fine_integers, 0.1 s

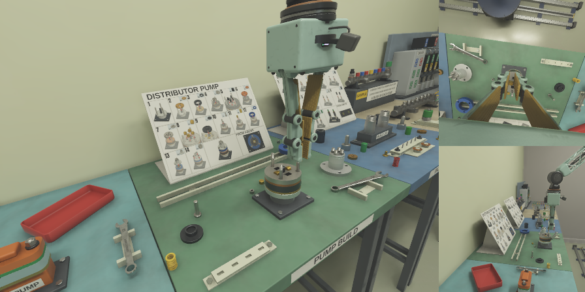R 602 -388 152, 0 0 -100, 79 62 0, 14. Base. Camera 695 54 344, 17 -91 -37, -99 -15 -9
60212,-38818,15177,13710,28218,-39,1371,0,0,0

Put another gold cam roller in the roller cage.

61154,-38213,13172,13739,28215,-31,1204,6,12,0
